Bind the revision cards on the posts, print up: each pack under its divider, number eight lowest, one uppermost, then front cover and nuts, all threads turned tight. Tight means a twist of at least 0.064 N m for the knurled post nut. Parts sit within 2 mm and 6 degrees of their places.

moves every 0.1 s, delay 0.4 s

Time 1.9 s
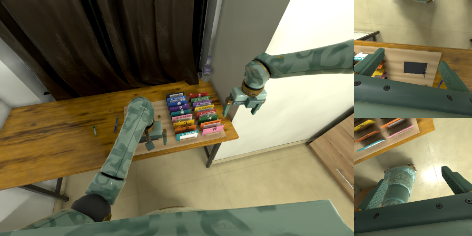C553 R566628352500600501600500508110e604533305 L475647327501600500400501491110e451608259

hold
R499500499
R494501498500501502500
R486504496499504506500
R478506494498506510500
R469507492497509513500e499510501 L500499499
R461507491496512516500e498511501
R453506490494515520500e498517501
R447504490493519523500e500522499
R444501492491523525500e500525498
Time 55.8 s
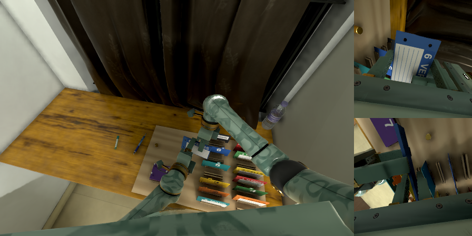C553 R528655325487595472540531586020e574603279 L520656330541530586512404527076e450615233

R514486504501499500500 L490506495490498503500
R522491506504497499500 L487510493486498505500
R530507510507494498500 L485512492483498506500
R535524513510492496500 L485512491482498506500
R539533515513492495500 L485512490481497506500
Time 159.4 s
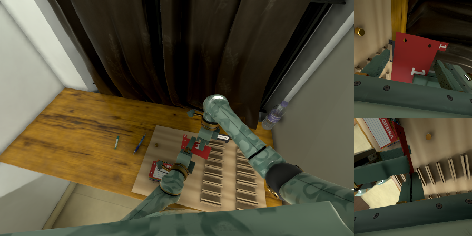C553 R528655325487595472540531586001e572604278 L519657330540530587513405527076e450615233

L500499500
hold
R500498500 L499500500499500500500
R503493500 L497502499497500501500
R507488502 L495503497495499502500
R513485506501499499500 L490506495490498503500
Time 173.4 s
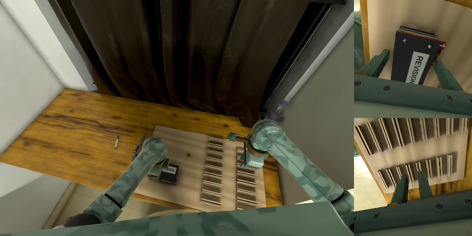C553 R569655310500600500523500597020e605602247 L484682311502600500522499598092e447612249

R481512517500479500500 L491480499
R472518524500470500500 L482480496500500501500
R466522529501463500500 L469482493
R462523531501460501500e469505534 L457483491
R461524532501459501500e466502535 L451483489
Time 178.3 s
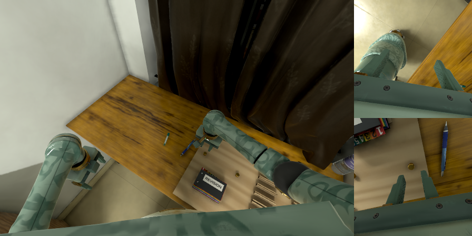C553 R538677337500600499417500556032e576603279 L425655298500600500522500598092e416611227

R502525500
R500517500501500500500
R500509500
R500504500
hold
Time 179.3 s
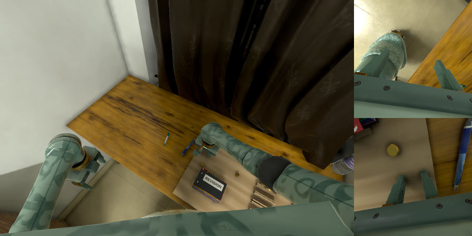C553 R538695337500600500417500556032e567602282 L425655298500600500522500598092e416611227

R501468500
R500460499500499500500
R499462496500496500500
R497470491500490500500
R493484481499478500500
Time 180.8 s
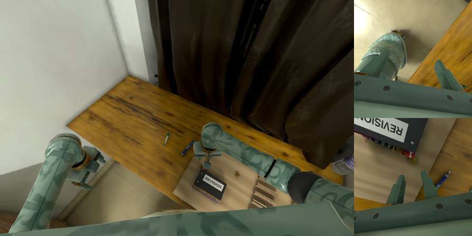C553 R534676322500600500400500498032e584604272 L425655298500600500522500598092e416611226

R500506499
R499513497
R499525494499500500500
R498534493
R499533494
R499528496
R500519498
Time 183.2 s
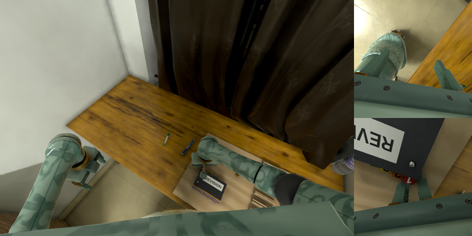C553 R533694319500600500400500498017e577607271 L425655298500600500522500598092e416611226

R503478486499481500500
R505490475500469500500
R506497468500461500500
R506500466500460500500
R504500472499467500500
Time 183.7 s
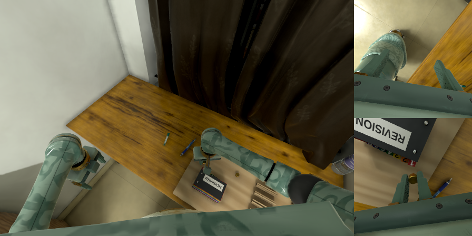C553 R534677318500600500401500489017e587605270 L425655298500600500522500598092e416611226

R503500482499478500500
R502500492500489500500
R500500497
hold
hold
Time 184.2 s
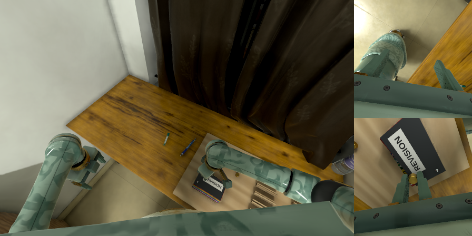C553 R536675303500600500427500432017e597602266 L425655298500600500522500598092e416611227

hold
R497501503
R494502507
R490504510
R488506512
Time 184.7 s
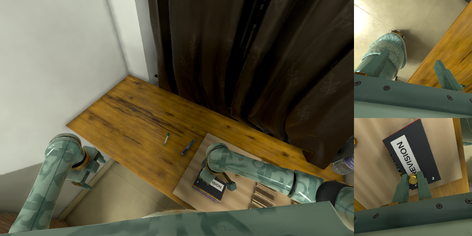C553 R537676301500600500431500427017e597602266 L425655298500600500522500598092e416611227

R490505510
R493503507
hold
hold
hold
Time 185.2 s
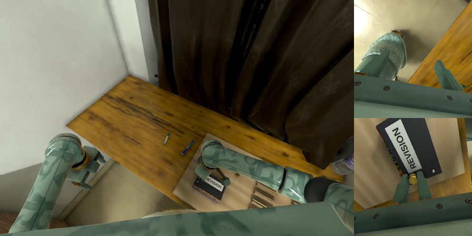C553 R532678306500600500431500428017e591603269 L425655298500600500522500598092e416611226

R500500500
R500502500
R500504500
R500506499
R500505499
R500504500
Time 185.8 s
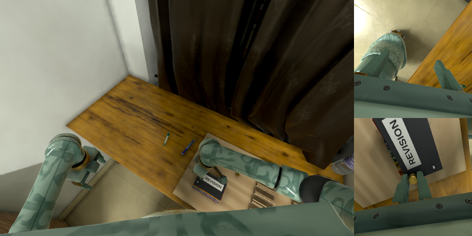C553 R531679307500600500431500428017e590603270 L425655298500600500522500598092e416611227

hold
hold
hold
R500502500500511500500
R500502500500524500500e495506490
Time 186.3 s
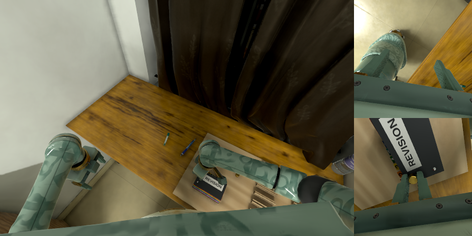C553 R531681307500600500431500428017e589604270 L425655298500600500522500598092e416611227

R500502500500539500500
R500502500500550500500
R500502500500555500500
R500502500500555500500
R500502500500555500500e485510481
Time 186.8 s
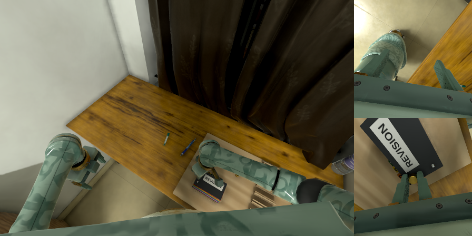C553 R531681307500600500416500446017e588605268 L425655298500600500522500598092e416611227

R500502500500556500500
R500502500500557500500
R500502501500556500500
R500502501500556500500
R500502501500556500500
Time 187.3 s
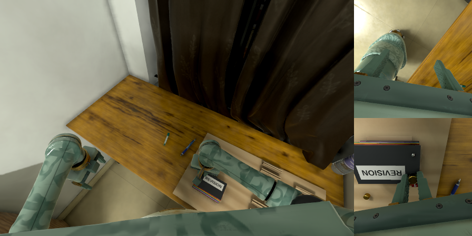C553 R531681307500600500409500541017e583610260 L425655298500600500522500598092e416611227

R501502501500556500500e474507479
R501502501500556500500
R501502501501556500500
R501502501501556500500
R501502500500556500500
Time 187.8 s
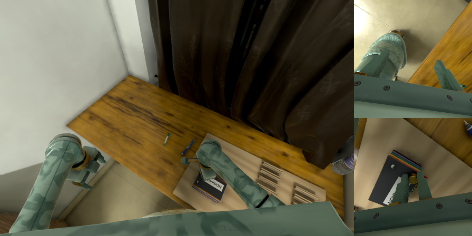C553 R531681307500600500498500600017e570614248 L425655298500600500522500598092e416611227

R501502500500556500500e482499493
R501502500500556500500e497499499
R501502500500556500500e501500501
R501502500500556500500e501500501
R501502500500556501500e502500501
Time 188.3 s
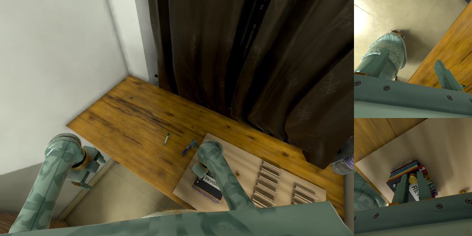C553 R531681307500600500585500553017e556615240 L425655298500600500522500598092e416611227

R501502500500556501500e502500500
R501502500500556500500e500500500
R501502500500556500500e501500500
R501502500500554500500e503500501
R501502500500545500500e502500500
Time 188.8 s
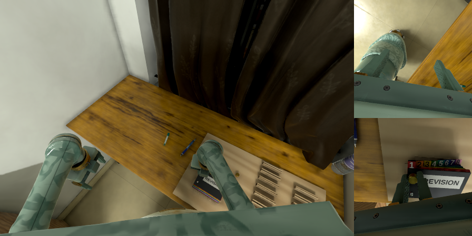C553 R531681307500600500589500455017e556615240 L425655298500600500522500598092e416611227

R501502500500533500500e501500500
R501502500500518500500
hold
hold
R501502500500500500510
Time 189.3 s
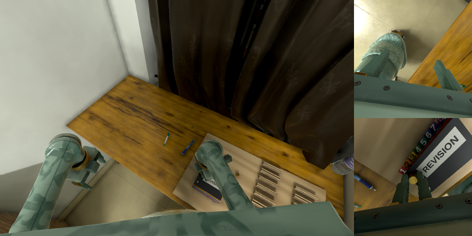C553 R531681307500600500525500403017e556615240 L425655298500600500522500598092e416611227

hold
hold
hold
R500499500500499500500
R500499500500489500500
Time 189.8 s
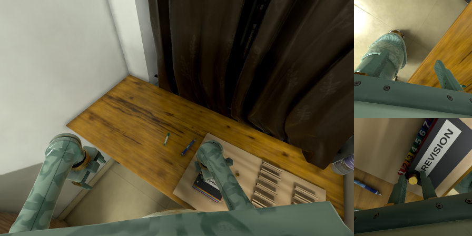C553 R531682307500600500520500402027e556615240 L425655298500600500522500598092e416611226

R500499500500476500500
R500500500500462500500e524501510
R500500500500451500500
R500499500500446500500
R500499500500445500500
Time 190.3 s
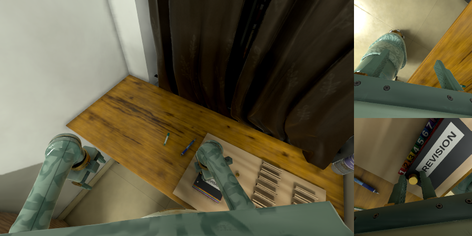C553 R531681307500600500536500407027e559615241 L425655298500600500522500598092e416611227

R500499500500445500500
R500499499499445500500
R500499499499445500500e523492521
R500500500499445501500
R500500500499445501500
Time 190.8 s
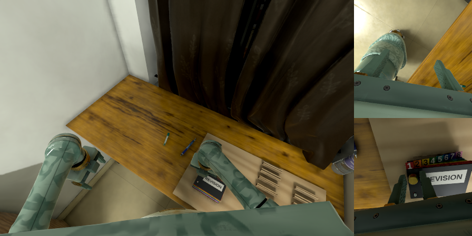C553 R531681307501600501597500478027e573614249 L425655298500600500522500598092e416611227

R499499500500445500500
R500499500500445500500
R500499500500445500500
R500499500500445500500
R500499499500445500500
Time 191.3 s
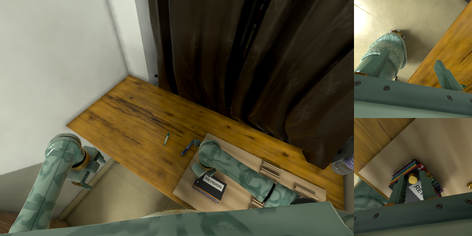C553 R531681307500600500577500564027e582610258 L425655298500600500522500598092e416611226

R500499499500445500500
R500499500500445500500
R500499500499445500500
R500499499499445500500
R500499499500445500500
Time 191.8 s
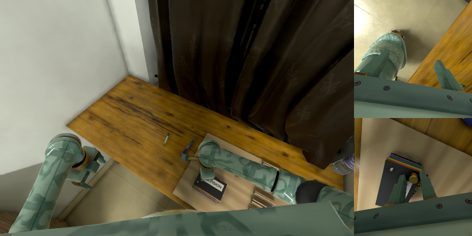C553 R531681307500600501475500597027e589604269 L425655298500600500522500598092e416611227

R500499500500445501500
R500499500500445501500
R501499500500445500500
R500499500500445500500
R500499500500447500500
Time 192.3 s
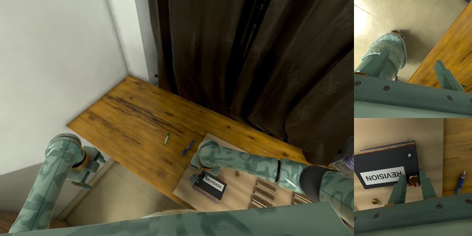C553 R531680307500600500404500528027e591599277 L425655298500600500522500598092e416611227

R500499500500456500500
R500500500500468500500
R500500499500483500500
hold
hold
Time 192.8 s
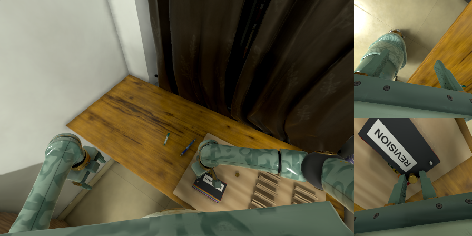C553 R531680307500600500422500438027e592594283 L425655298500600500522500598092e416611227

hold
R500500500500500500485
hold
hold
hold
R500500499500507500500
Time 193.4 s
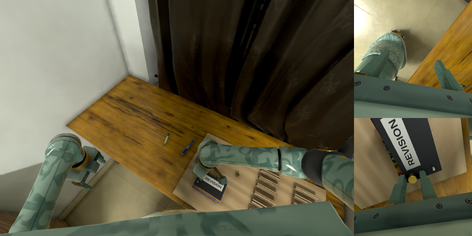C553 R531680307500600500432500427027e592594284 L425655298500600500522500598092e416611227

R500500499500518500500
R500500500500532500500
R500500500500545500500
R500500500500553500500
R500500500500556500500
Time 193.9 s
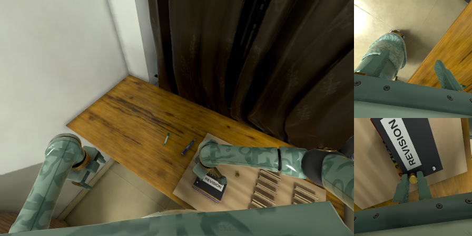C553 R531680307500600500427500432017e592594283 L425655298500600500522500598092e416611226

R500500500500557500500e497511485
R500500500500557500500
R500500500500556500500
R500500500500556500500
R500500500500557500500
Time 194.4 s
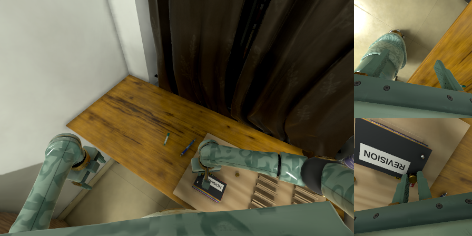C553 R531680307500600500401500514017e591599277 L425655298500600500522500598092e416611227

R500500500500557500500
R500500499500557500500
R500500499500556500500
R500500499500556501500
R500500499500557501500
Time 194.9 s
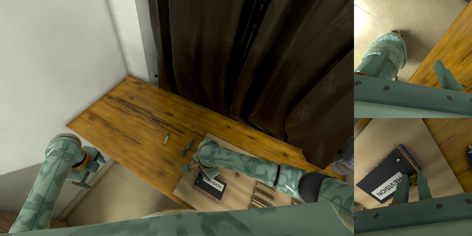C553 R531680307500600500454500589017e590603271 L425655298500600500522500598092e416611226

R500500499499557500500
R500500499499556500500
R500500499500556500500
R500500499500557500500
R500500499500557500500
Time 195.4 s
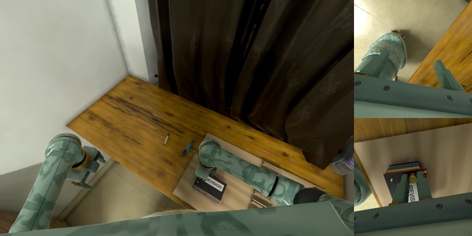C553 R531680307500600500563500578017e584609260 L425655298500600500522500598092e416611226

R499500499500556500500
R499500499500556501500
R499500500500557501500
R499500500500557500500
R499500500500556500500e470502484
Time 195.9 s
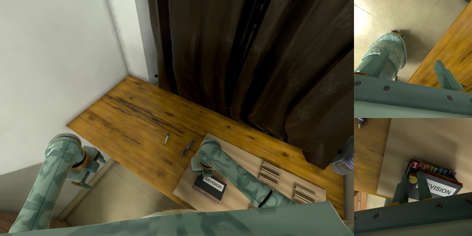C553 R531680307500600500599500484017e574614250 L425655298500600500522500598092e416611226

R499500500501550500500
R499500500500539500500e481499492
R499500500500525500500
Re499500500
hold
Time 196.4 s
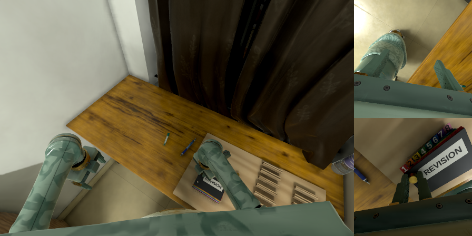C553 R531680307500600500536500407017e559615241 L425655298500600500522500598092e416611227

R499500500500500501500
hold
hold
R499500500500499500510
hold
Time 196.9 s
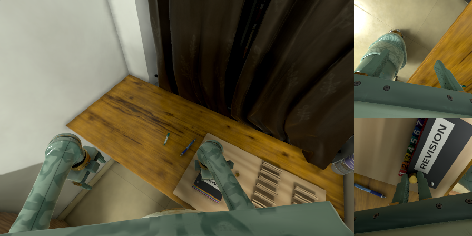C553 R531680307501600500506500400017e556615240 L425655298500600500522500598092e416611227

hold
hold
R500500501501494500500
R500500501501483500500
R500499500500468500500
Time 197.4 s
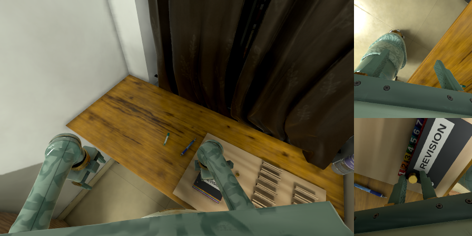C553 R531681307500600499506499400027e557615240 L425655298500600500522500598092e416611227

R500499500499454500500e526499513
R500500500499446500500
R500500500500443500500
R500500499500443500500
R500499499500443500500e527494521
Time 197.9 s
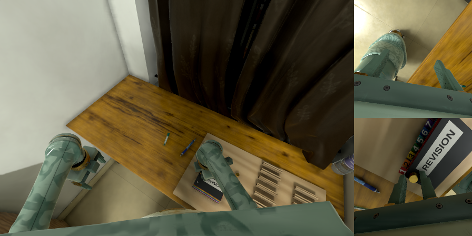C553 R531680307500600500531500405027e560615242 L425655298500600500522500598092e416611227

R500499500499443501500
R500500500499443500500
R500500500500443500500
R500500500500443500500
R500499500499443500500
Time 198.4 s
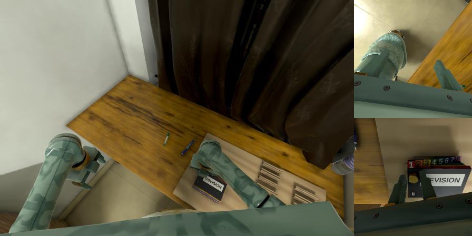C553 R531680307501600501599499489027e578612254 L425655298500600500522500598092e416611227

R500499500499443500500
R500499499500443500500
R500500499500443501500
R500500500500443500500
R500500500500443500500
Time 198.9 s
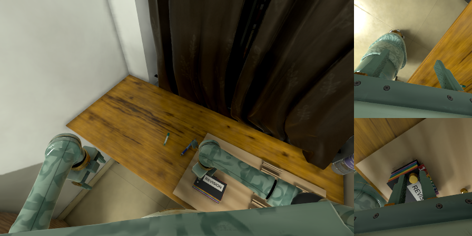C553 R531680307501600500558500582027e586607264 L425655298500600500522500598092e416611227

R500499500500443500500
R500499500500443500500
R500499499500443500500
R500500499500443500500
R500500500499443500500
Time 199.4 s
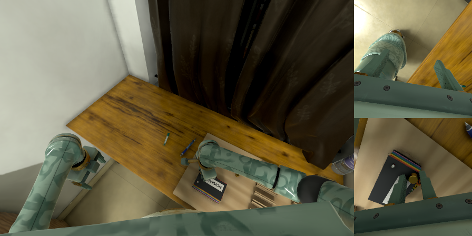C553 R531680307500600500457500590027e590602272 L425655298500600500522500598092e416611226

R501499500499443500500
R501499500500443500500
R500500499500443500500
R500500500500449500500
R500499500500460501500
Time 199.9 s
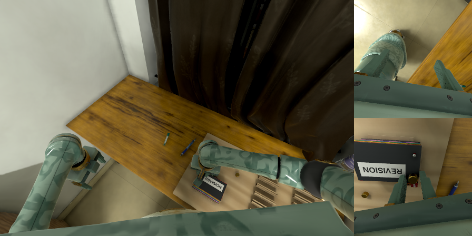C553 R531680307500600500400500506027e592597280 L425655298500600500522500598092e416611227

R500499500500475501500
R500500499500489500500
R500500500
hold
hold
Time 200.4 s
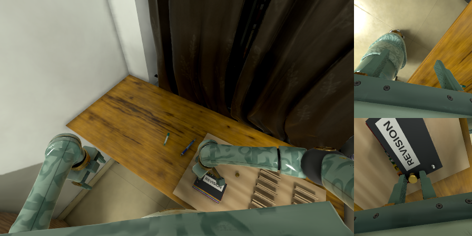C553 R531680307500600500432500426027e592593285 L425655298500600500522500598092e416611226

R500499500500500500485
hold
hold
hold
R500500499500507500500
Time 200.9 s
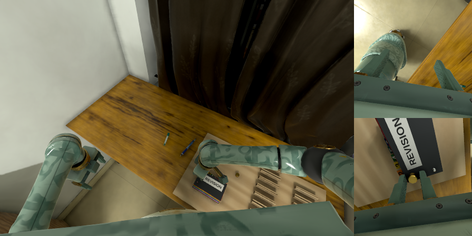C553 R531680307500600500436500423026e592593285 L425655298500600500522500598092e416611226

R500500499500518500500
R500500499500531500500
R500500499500545500500
R500500499500554500500
R500500499500556500500
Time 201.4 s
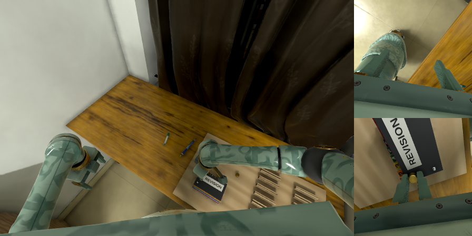C553 R531680307500600500427500431017e592593284 L425655298500600500522500598092e416611226

R500500500500556500500
R500500500500557500500
R500500500500557500500e496511484
R500500500500557500500
R500501500500556500500
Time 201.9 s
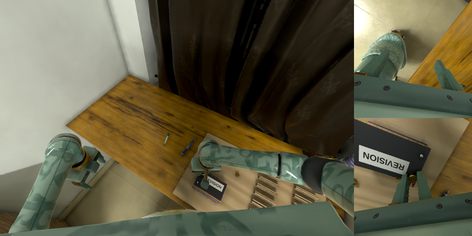C553 R531680307500600500402500519017e592598279 L425655298500600500522500598092e416611226

R500501500500556500500
R500501500500557500500
R500501500500557500500
R500501500500556501500
R500501500500556501500
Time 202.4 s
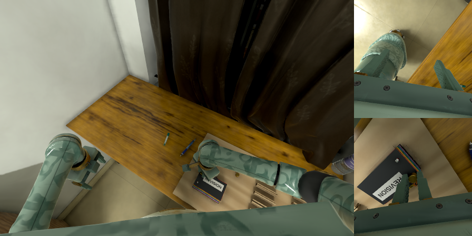C553 R531680307500600500468500595017e589603271 L425655298500600500522500598092e416611227

R500501500500557500500
R500501500500557500500
R500501500500556500500
R500501500500556500500
R500501500500557500500
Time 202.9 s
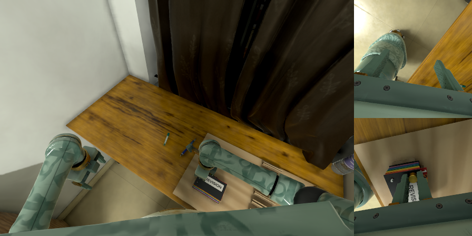C553 R531680307500600500566500575017e585608262 L425655298500600500522500598092e416611227

R500501500500557500500
R500501500500556500500
R500501500500556500500
R500501500500557500500e475505482
R500501500501557500500
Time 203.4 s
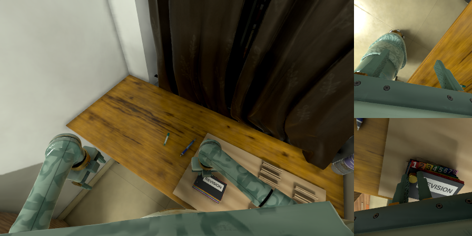C553 R531681307500600500598500479017e576613252 L425655298500600500522500598092e416611227

R500501500501550500500
R500501500500539500500
R500501500500525500500e488499495
R500501500500511500500
hold
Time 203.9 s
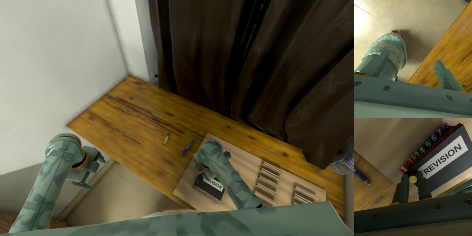C553 R531680307500600500534500406017e562615242 L425655298500600500522500598092e416611227

hold
R500501500500499500510
hold
hold
hold
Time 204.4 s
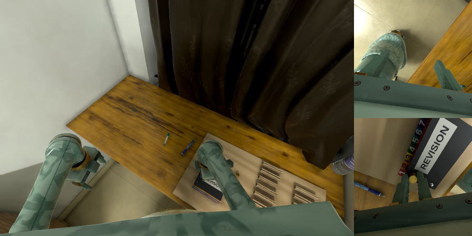C553 R531681307500600500511500401017e558615241 L425655298500600500522500598092e416611227

R500499501500498500500
R500500500500488500500
R500500500500476500500
R500499500500461500500
R500499500500449500500e529499515
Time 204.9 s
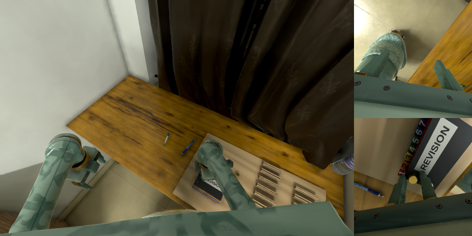C553 R531681307500600500513500401027e559615241 L425655298500600500522500598092e416611227

R499500500500444501500
R500500500500443501500
R500499500500443500500
R500499500500443500500
R499500500499444500500
